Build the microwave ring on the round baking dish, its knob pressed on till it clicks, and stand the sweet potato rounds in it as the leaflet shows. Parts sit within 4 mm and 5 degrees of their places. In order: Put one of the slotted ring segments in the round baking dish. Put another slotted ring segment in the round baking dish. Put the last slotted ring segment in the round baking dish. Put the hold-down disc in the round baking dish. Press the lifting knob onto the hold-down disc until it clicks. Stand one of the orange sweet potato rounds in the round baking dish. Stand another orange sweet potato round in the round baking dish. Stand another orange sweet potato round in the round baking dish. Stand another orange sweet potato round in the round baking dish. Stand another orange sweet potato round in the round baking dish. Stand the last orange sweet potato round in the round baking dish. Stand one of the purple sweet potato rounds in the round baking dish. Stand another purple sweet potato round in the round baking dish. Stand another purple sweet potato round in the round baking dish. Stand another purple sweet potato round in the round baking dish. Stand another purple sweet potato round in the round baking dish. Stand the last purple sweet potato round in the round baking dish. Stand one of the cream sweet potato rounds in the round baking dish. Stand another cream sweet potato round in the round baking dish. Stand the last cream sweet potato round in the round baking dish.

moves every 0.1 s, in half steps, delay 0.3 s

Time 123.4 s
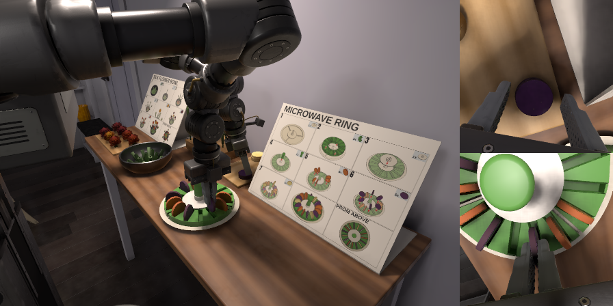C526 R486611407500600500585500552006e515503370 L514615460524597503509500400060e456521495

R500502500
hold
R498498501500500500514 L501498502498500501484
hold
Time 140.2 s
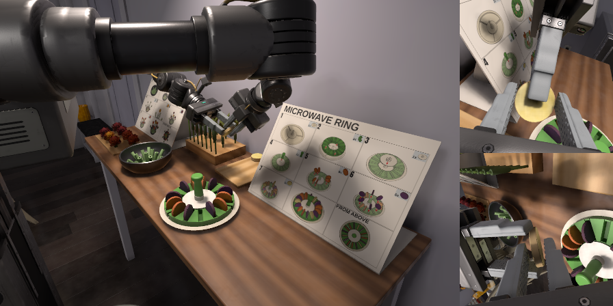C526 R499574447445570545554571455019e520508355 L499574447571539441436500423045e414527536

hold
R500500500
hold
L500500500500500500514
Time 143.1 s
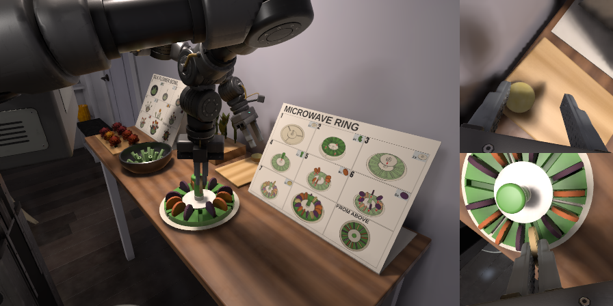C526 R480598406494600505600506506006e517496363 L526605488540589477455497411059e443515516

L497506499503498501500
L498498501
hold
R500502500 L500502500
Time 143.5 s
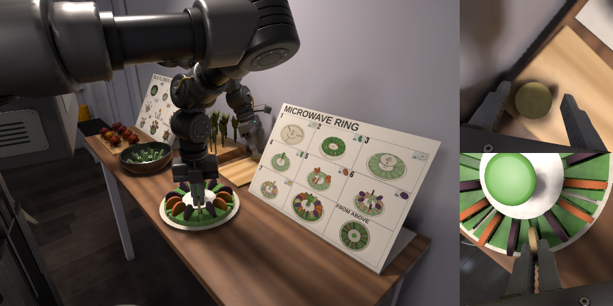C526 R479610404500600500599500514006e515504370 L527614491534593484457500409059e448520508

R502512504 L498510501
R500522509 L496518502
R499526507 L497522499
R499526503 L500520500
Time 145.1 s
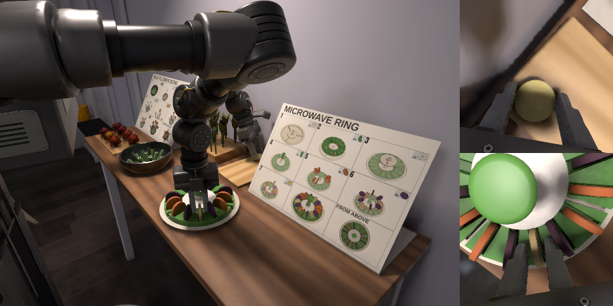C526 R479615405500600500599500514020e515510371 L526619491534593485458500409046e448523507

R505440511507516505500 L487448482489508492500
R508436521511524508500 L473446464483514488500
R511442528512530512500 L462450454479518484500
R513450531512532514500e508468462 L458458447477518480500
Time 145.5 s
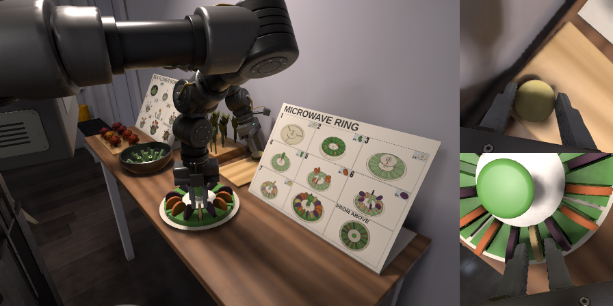C526 R479611405499600501599501512020e515506370 L527614491535592483457499410046e447521510

R514458533512532514500 L455462444477518480500
R517460534512530514500 L451464442477518480500
R516462532510530515500 L451468442478518477500
R514462533511532517500 L451470442477516476500
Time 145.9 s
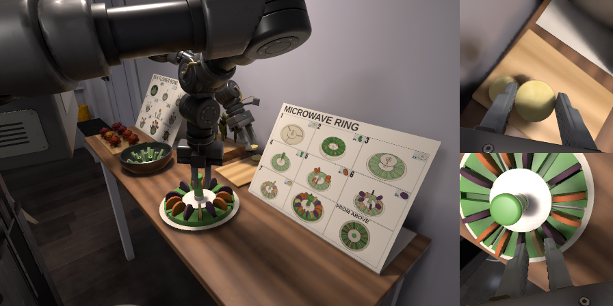C526 R481599410492599510599508492020e518498361 L519604482542584466447493416046e437517522

R514466533511532517500 L451468442477516476500
R514466533509530518500 L451470442480516477500
R514466533509530518500 L452470443479514475500e454528520
R514468533509530518500 L453470445479514475500
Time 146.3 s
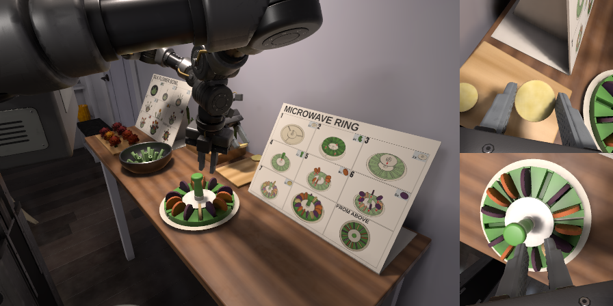C526 R485590417485597520593521470020e519495354 L509597470549570449435489424046e424520532

R514470533508530521500 L450472444479514475500
R512474534506528522500 L454470442480512474500
R511476537506528522500 L455472444480510472500
R509480540507528523500 L460474446480510472500
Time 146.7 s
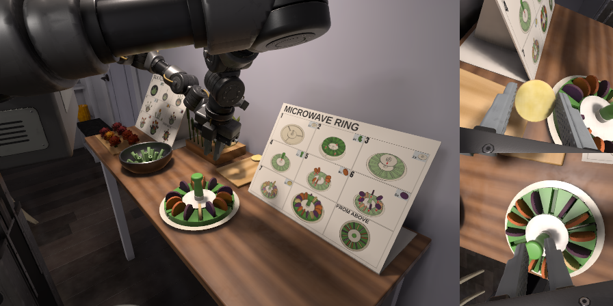C526 R488583425478593531581535452020e520496348 L499591458553552434426491433046e414526536

R502494544505526524500 L474482452484508477500
R496512546504524522500 L490490462488504484500
R489530541503518514500 L498496479493502490500
R485538532504510507500 L501500493
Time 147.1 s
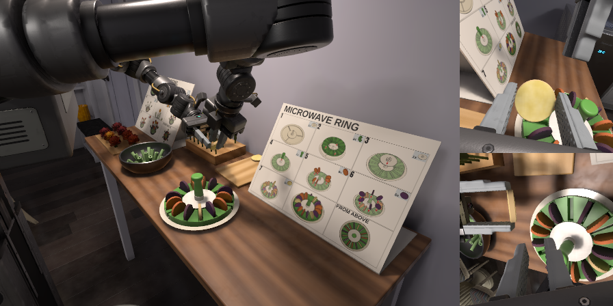C526 R490578432471587541562549439020e521499346 L489585447556531423420497440046e407535537

R486526518
hold
R497500499500500500500
R499500498 L499500498
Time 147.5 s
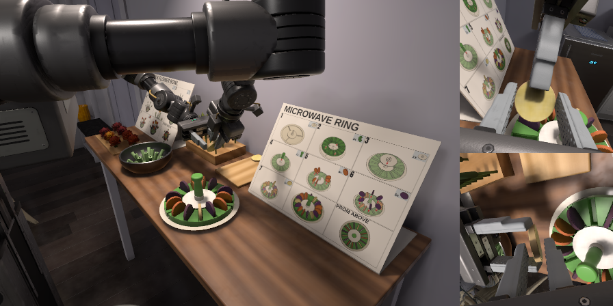C526 R489583441467582547547557433020e521508350 L488583442557522421418501442046e407540536

R500500500500500500486
hold
hold
hold
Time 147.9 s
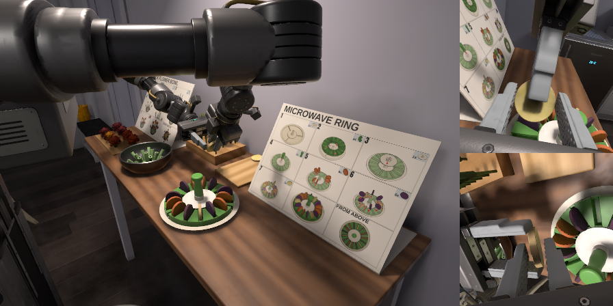C526 R488584442467582547547557433020e521509350 L488583442556522421418501442046e407540536

L500500500500500500514
L500500500
hold
hold
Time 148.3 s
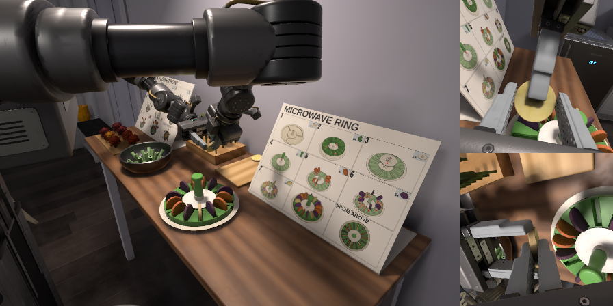C526 R488584442467582547547557433006e521509350 L488583442556522421418500442046e407540536

R501496497e502492499 L498498501501500502500
R505480491498502501500e501476493 L492490511503500505500
R508466485494504501500 L487484524504498509500
R499464480487512500500 L499488538510496515500e494452519
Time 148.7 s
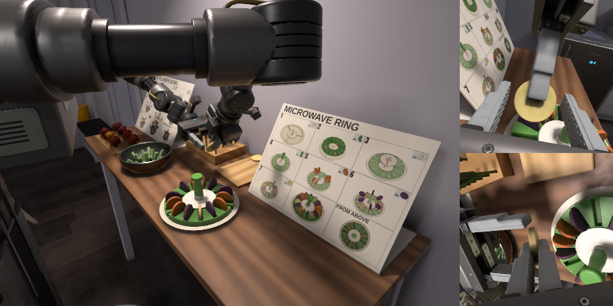C526 R488584442467582547547557433006e521509350 L488583442556522421418500442060e407540536

R488472479480520501500 L515496548514494520500e507442514
R476488483479524502500 L531506554518492522500
R471500485477526503500 L543514555519490524500
R467506487476528501500 L549516554517490525500
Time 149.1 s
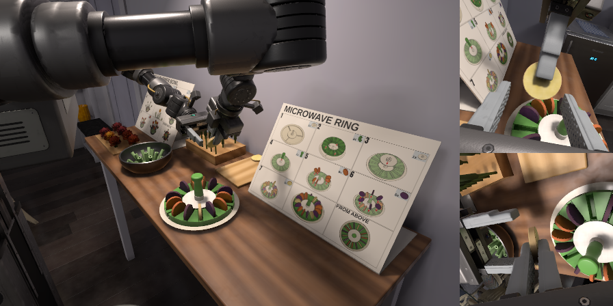C526 R488579439469584545544554428006e521503349 L487581446556529422419497441060e405534539

R465510488477528498500 L548518552517490525500
R463512487477528498500 L548518552519488524500
R463514487479528497500 L551520553520488522500
R463514489479528497500 L551522553520488522500
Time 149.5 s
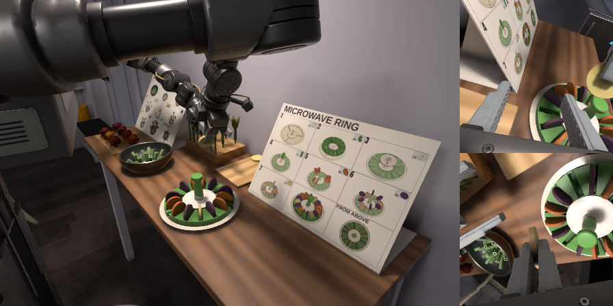C526 R483578436475590536528542413006e519498355 L495583458554548431424491435060e410524539

R462518490479528497500 L552522552520486522500
R462520492480530496500 L552522552520486522500
R464522491482530495500 L550526551520486522500
R462524490481530494500 L550528551520484519500
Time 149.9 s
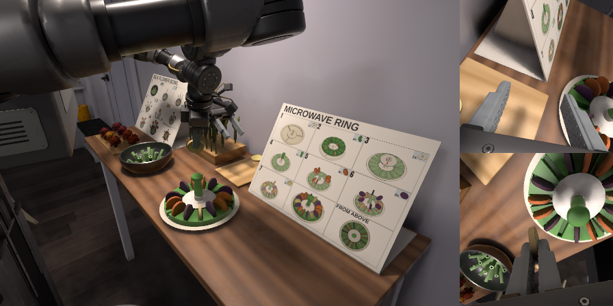C526 R475580434483595525509527404006e516496366 L506588469550565443432489428060e419517535

R462528490481530494500 L547532550522484518500
R463538489483530493500 L544536548522484518500
R466550490482528491500 L540544545522484518500
R474570493485524492500e464546558 L531560536520484517500
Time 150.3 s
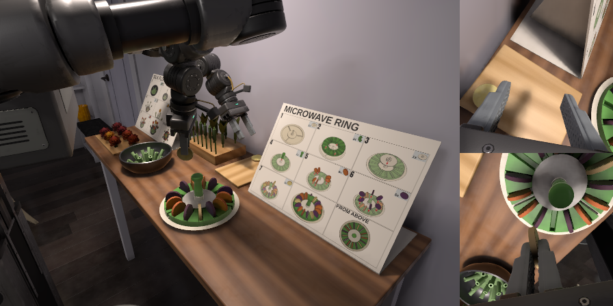C526 R467585432490599514488513402006e511496379 L517593480544579458442490419060e431513527

R484586495490520494500e472558543 L520570523518486514500
R493580495494514496500 L509566513513488509500
R496560497496506497500 L503552505510492506500
R500532500499502498500 L498528501
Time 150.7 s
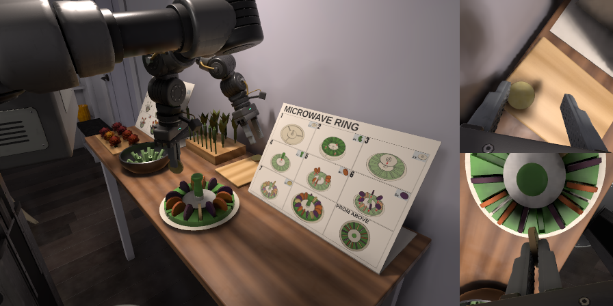C526 R460596430498600503468502405006e503503392 L525603489537590475452495412060e443514515

hold
L497500499502500499500
hold
hold
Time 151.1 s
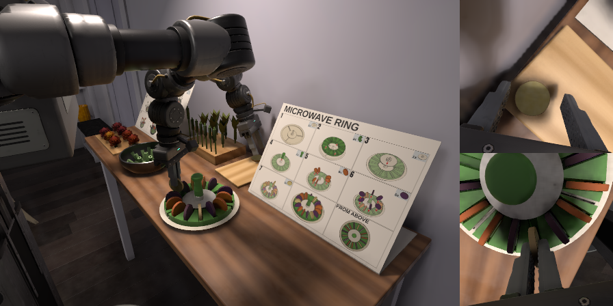C526 R459609429500600500462500407006e500512396 L527613491533593484458499409060e448520509

R500512500 L503514501
R499524498 L504528503
R499530498 L501534502
R500524500 L500530500
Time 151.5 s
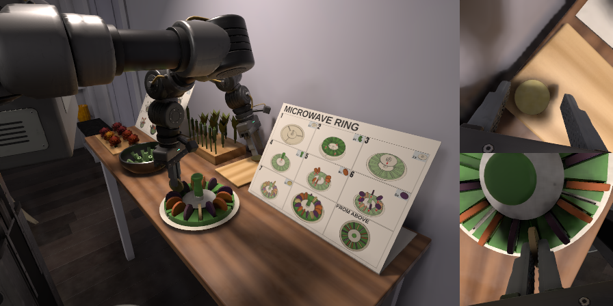C526 R459610430500600500462500407006e501513396 L526614491534593484458500409060e448520509

R500516500 L499518498
hold
hold
R500498500500500500513 L500500500500500500484
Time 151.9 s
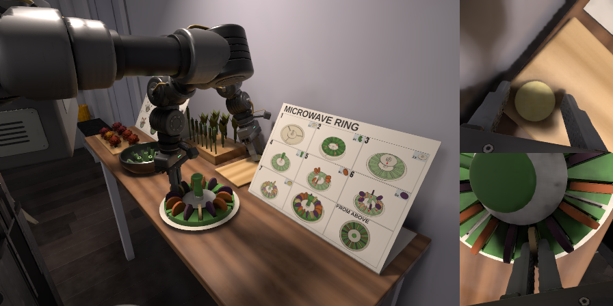C526 R459615429500600500462500407006e500517396 L527620492534593484458500409060e449524506

hold
hold
hold
R498496501 L499496498
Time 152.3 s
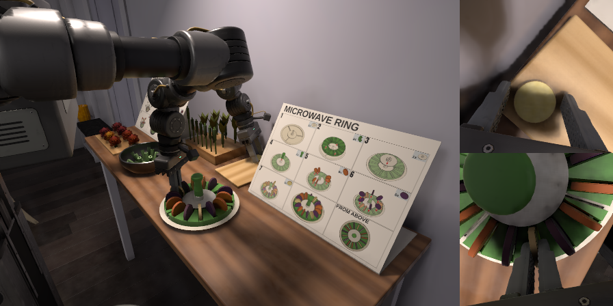C526 R459616429500600500462500407006e500518396 L527620492534593484458500409054e449525506

R500476500503498501500 L499478498496502497500
R502452499504494503500 L496456493493504495500
R514438502507484505500 L482442478488510490500e467458550
R525434506512476507500 L466440459481516485500
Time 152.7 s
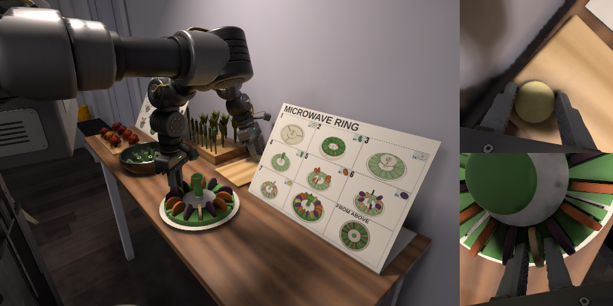C526 R459615430500600500462500407019e500517396 L527620491534593484458500409045e449525506

R534440506518470509500 L456446446478520482500
R538448506518468509500 L450454440474520479500
R541454507518468509500 L449458438475520477500
R541456507520468508500 L447462437475520477500
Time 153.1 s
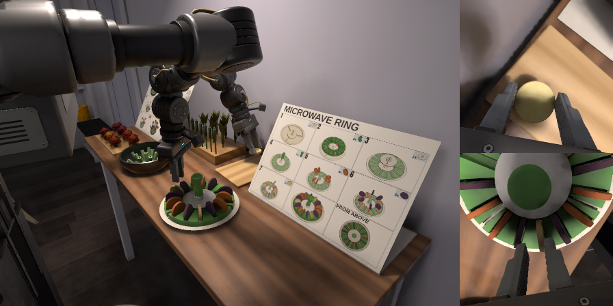C526 R462603430496600506472504404019e505508390 L523610487539588474452496413045e442518516

R541458507521468506500e530476430 L446462435474518475500
R543460506522468505500e525478432 L445462433474518475500
R541462507522470505500 L444464436476518474500
R544462507521470503500 L447462437477516471500
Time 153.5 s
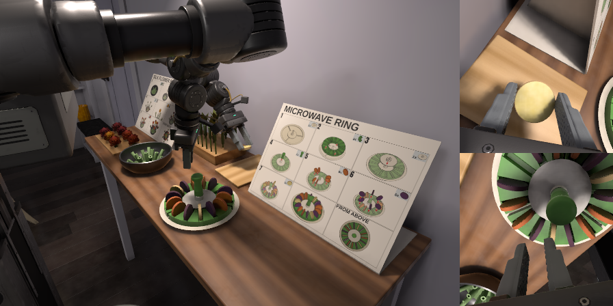C526 R470593431488598517495517402019e513502375 L512601474547575454438490422045e429519529

R542466508523470502500 L446466435477514471500
R540466509523470502500 L447464437477514471500
R537472511525470501500 L449466438476512469500
R534476515524472499500 L455468440478510469500e470542502
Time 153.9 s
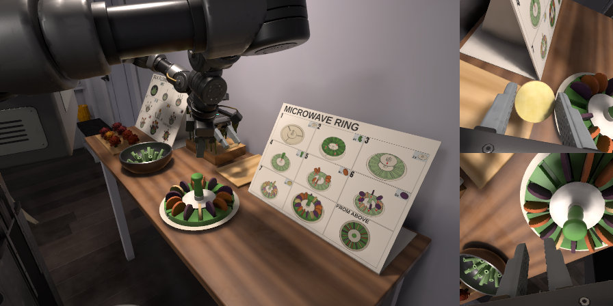C526 R479585433480594529517532407019e518499360 L501593461552556436427490432045e416525535

R528490520526472498500 L468476444480508474500e486540494
R518504527526474498500 L485486456486508480500
R502528530517482498500 L497494475492504488500
R489540528508490498500
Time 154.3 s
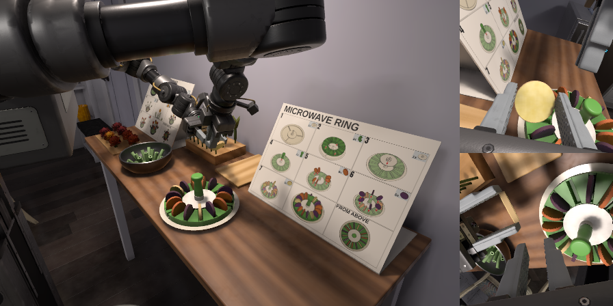C526 R487578435472587540536548420019e520499350 L490585448556533424420497440045e408534537

R486530518504496500500
hold
hold
R501500497
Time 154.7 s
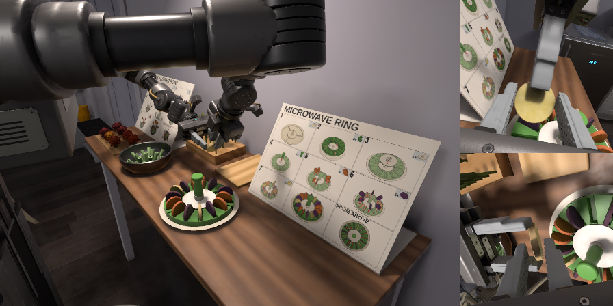C526 R489583441467582546547557433019e521506350 L488583442556523421418500442045e408539536

hold
hold
L498500501
hold
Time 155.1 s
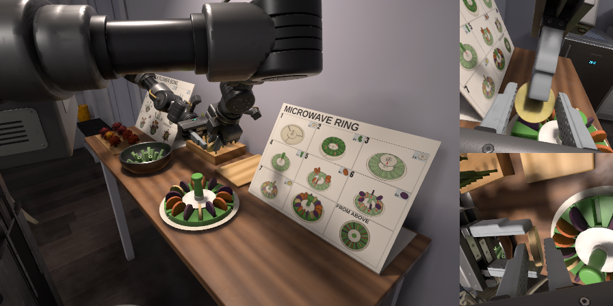C526 R488584442467582547547558433019e521507350 L488583442556523421418500442045e407539536

hold
hold
hold
hold
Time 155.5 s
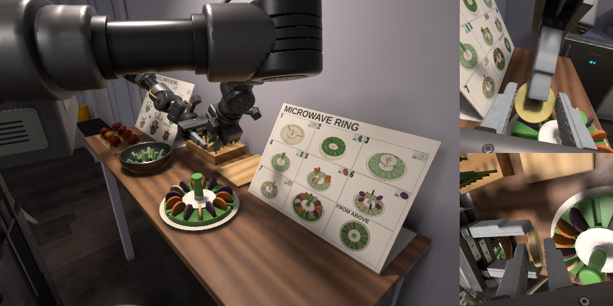C526 R488584442467582547547558433019e521507350 L488583442556523421418500442045e407539536

R498500501500500500487
hold
hold
L500500500
L500500500500500500514
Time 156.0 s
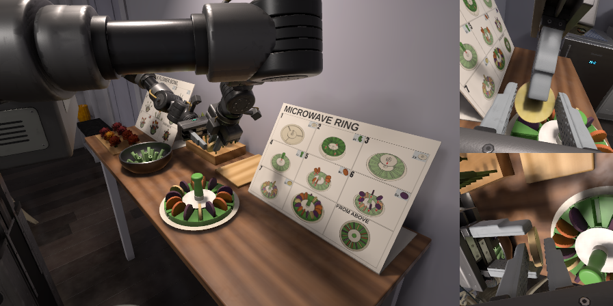C526 R488584442467582547547558433014e521507350 L488583442556523421418500442045e407539536

R500498500500500500497
hold
hold
R500500500500500500507
hold
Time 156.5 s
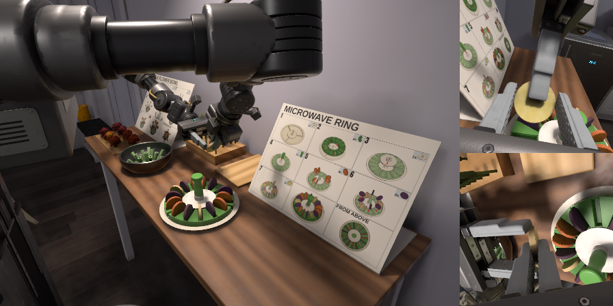C526 R488584442467582547547558433006e521507351 L488583442556523421418500442048e407539536

R505492493497500499500 L497500504
R511476481496500495500 L493498508
R514476475488498488500 L486494516
R511498477478498482500 L481490525
